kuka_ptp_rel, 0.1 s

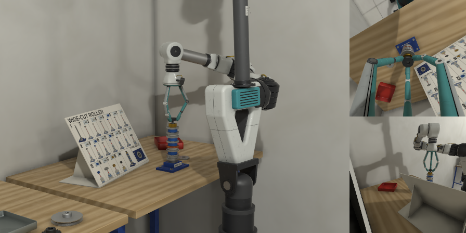R joints 105 43 -80 107 -77 104 -158, 446 -116 222, 0 0 -100, 72 69 0, 27, tips 0 -20 199, 18 10 199, -17 10 200. Torso joints 320. Base. Camera -1041 1406 606, 69 -71 -17, -72 -70 0

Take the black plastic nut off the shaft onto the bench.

GRIP(12.8)
